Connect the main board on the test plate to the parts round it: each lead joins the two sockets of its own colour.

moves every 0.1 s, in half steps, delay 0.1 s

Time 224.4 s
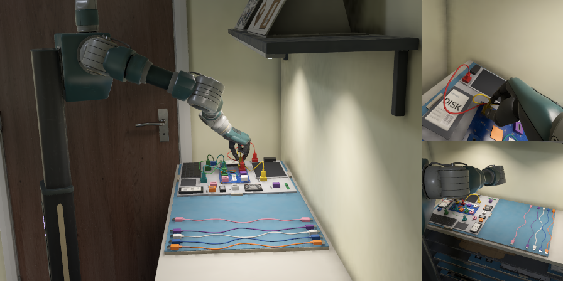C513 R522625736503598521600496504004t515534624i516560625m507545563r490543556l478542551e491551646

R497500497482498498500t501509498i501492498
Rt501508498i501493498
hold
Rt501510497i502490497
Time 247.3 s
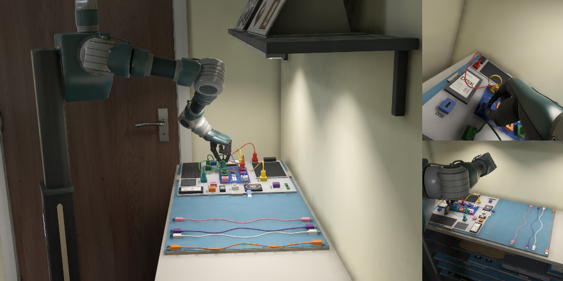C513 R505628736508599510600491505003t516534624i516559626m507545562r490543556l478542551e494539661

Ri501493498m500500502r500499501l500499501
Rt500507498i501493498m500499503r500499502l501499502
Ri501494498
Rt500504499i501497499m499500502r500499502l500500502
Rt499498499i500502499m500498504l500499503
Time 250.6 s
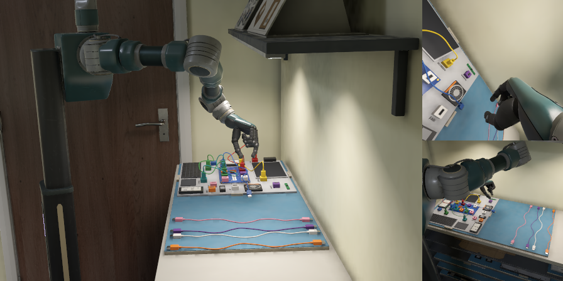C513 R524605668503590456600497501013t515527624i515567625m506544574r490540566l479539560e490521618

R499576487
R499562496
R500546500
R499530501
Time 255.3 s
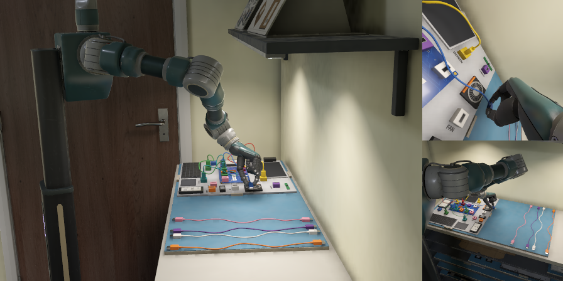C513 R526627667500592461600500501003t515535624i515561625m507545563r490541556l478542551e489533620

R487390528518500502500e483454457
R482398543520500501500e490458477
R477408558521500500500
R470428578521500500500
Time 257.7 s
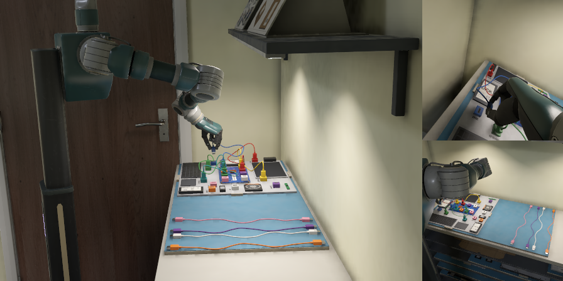C513 R496619753500597524600500500003t515535624i515561625m507545563r490542556l478542551e492545666

hold
hold
hold
R497502508506500500500
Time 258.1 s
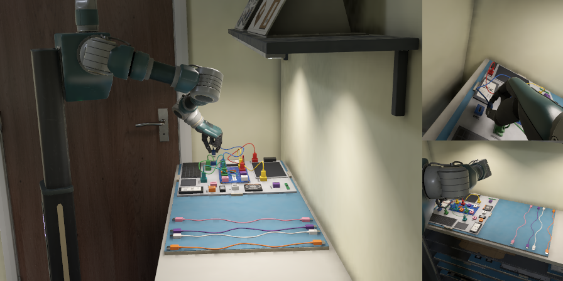C513 R496621753500597524600500500003t515535624i515561625m507545563r490542556l478542551e492546667

R495504515508500500500
R495510518513502499500
R495514521517504501500
R496518517517504501500
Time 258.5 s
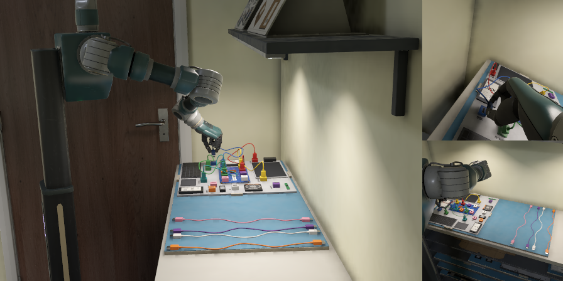C513 R495622755500596529600500499003t515535624i515561625m507545563r490542556l478542551e491548667

R497518511514502501500
R497516505510500499500
R497512503507500499500
R499508501
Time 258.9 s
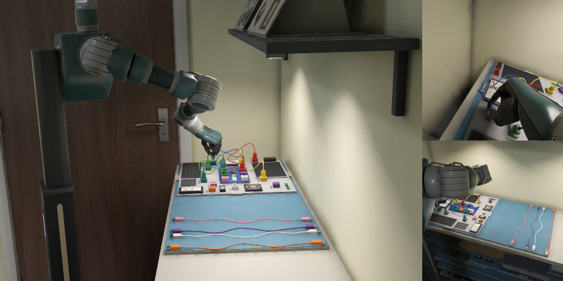C513 R495626758500592539600500498003t515535624i515561625m507545563r490542556l478542551e489553665

hold
R497502500
R494502500
R496502501
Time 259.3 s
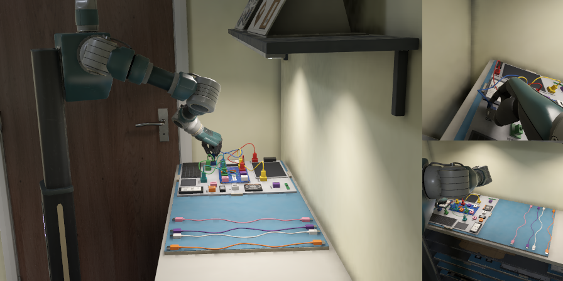C513 R495627758501591540600500498003t515535624i515561625m507545563r490542556l478542551e489554665

R497504500497500500500
R497502500489500499500e502488517
R499502499479498500500
R499500499472498498500t502515495i503483494r500501500
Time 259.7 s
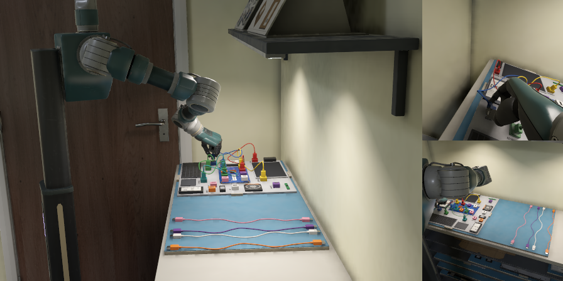C513 R495627758501593538600500498003t515535624i515561625m507545563r490542556l478542551e489553666

R497502497470498500500
R497502497470496500500
R497502494472496498500
R497502494480498499500
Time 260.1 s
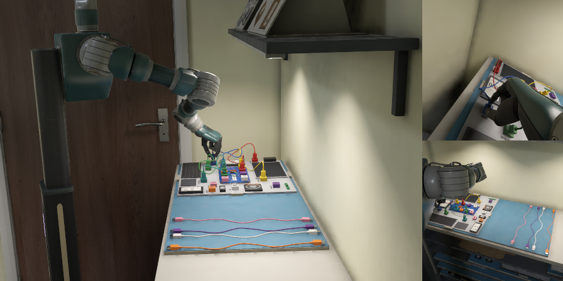C513 R495627757500598519600500500003t516535624i516560625m507545563r490543556l478542551e489550673

R497502497e499492514
hold
hold
hold
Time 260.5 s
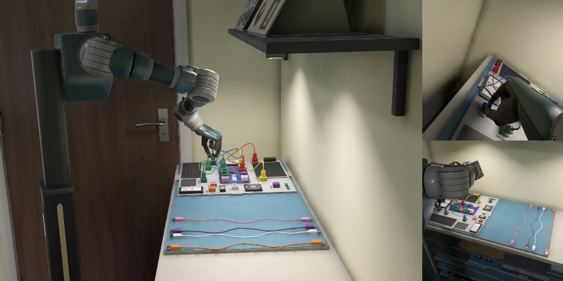C513 R495628756501599511600499501003t517535624i516560625m507545563r490543556l478542551e489548677

R497502497507498499500t500519493i503480492
R497502497513494499500t502529487i506470485m500500501
R497504497t502532485i506468483
R497508497t502533485
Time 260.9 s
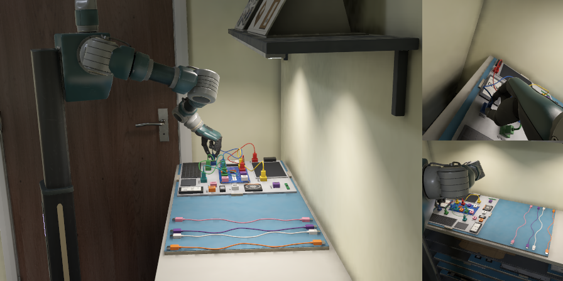C513 R495628756501599515600499503002t516535624i516560625m507545563r490543556l478542551e489548674

R496510498500500497500i507468483
R496514498m500500499
R496518498500500497500
R496520496
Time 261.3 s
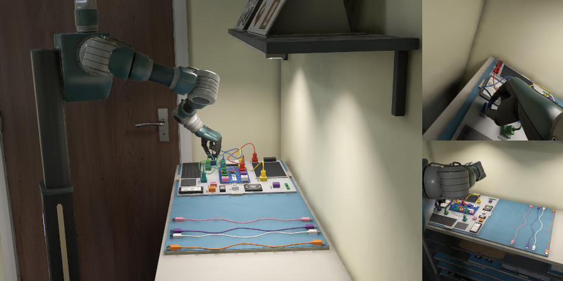C513 R495628756502599517600497504002t516535624i516560625m507545563r490543556l478542551e489549674

R495520494499500493500
R493522493498500491500
R499522496497500505500
R503520497498500518500t503533484
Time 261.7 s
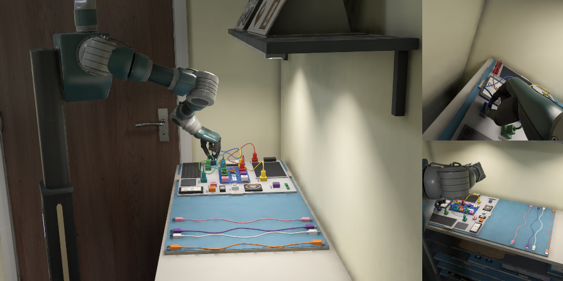C513 R495629756506598518600493504002t516535624i516559625m507545562r490543556l478542551e488550674

R499516501500500506500e498500504
R490514501499500487500e492508518
R494516500499500496500e495508507
R499516499498500513500
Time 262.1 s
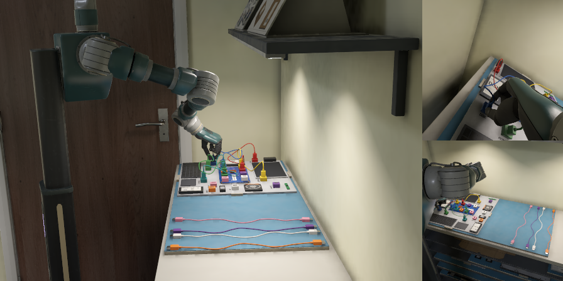C513 R495630756505598517600495504002t516536624i516560625m507545562r490543556l478542551e489550674

R497516497498500507500
R493516495498500489500
R493516498499500490500
R496516498500500503500
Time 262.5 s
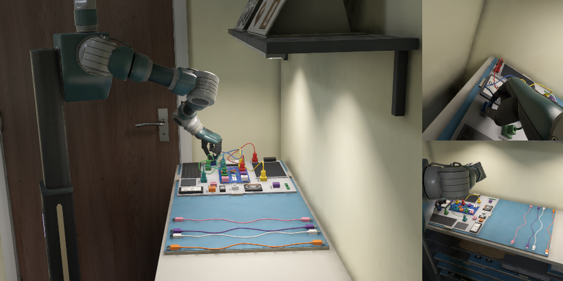C513 R495630756504598517600495504001t516536624i516560625m507545562r490543556l478542551e489550674

R497516500498500507500
R497516500
hold
R496516498499500501500
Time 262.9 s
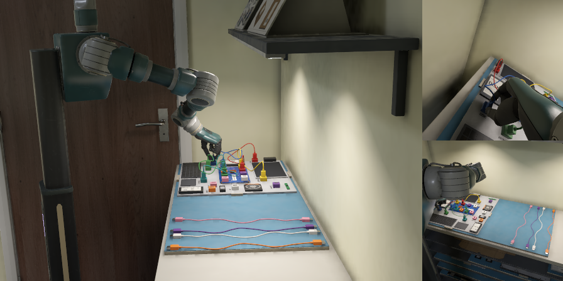C513 R495630756503598517600496504001t516536624i516560625m507545562r490543556l478542551e489550674

R497514500t503529486i506470486
R497506500t502522491i504477491r500500499
R496498501500500500500t501515495i503484495
R497494503t500512496i502487496
R497492503t500509498i501490497
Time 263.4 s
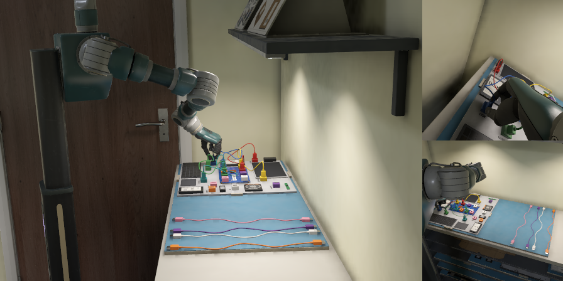C513 R495630756503598517600496504002t516536624i516561625m507545562r490543556l478542551e489550673

Rt500507498i501492498
R496494501t500506498i501494498m500500501r500500501
Rt501505498i501495498m500499502r500499502l501499501
Rt501504499m500499504r500499503l501499502
Rt500503499i500496499m500500502
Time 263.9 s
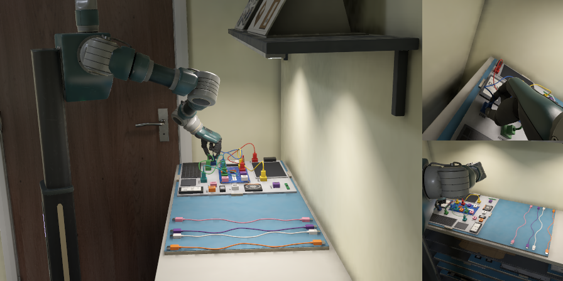C513 R495629756503598517600496504003t515535624i515562626m507545563r490543556l478542551e489550673

Rt500501500i500498500m500501499r500500499l500501500
Rt500499500i500500501m500500498l500500499
Ri500501500m500500498l500500499
Rt500498500i500501500m500500499r500501499l500500499
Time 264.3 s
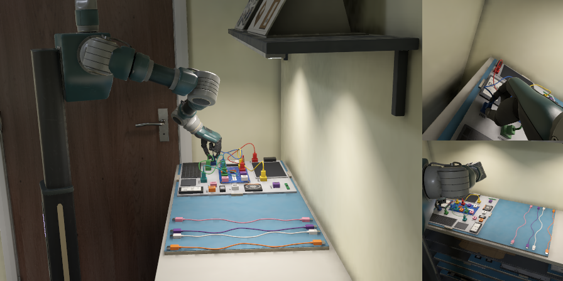C513 R495628756503598517600496504005t515534624i515563626m507545564r490542557l478542552e489550673

Rt500497500i500502499
Rt500494500i500504499m500500502r500500501l500500501
Rm500498504r500500503l501498503
Ri500501500m500499507r500499504l501498505
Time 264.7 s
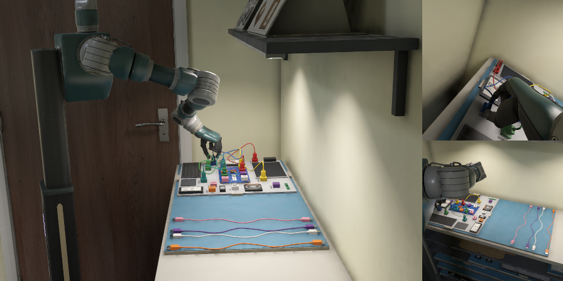C513 R495628756503598517600496504011t515530624i515566625m507544564r490542557l478541552e489550673

Rm500500506r500497504l500499503
Rm500500505r500497504
R497498500m499500505r500498504l500500502
R497492500m499500502r500500502
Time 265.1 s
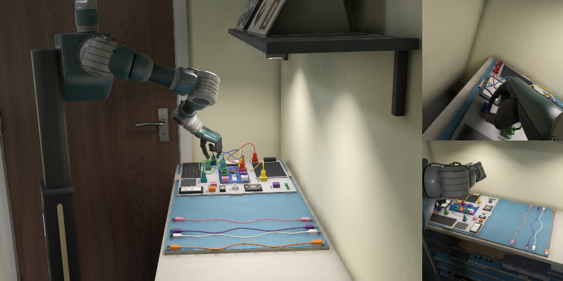C513 R495628756503598517600496504012t515528624i515567625m507543571r491539562l478540556e489550673

R499474501m500500502r500500502e507480499
R500452500l500500502e512468495
R500422497r500500502e518454487
R499402493e519448483
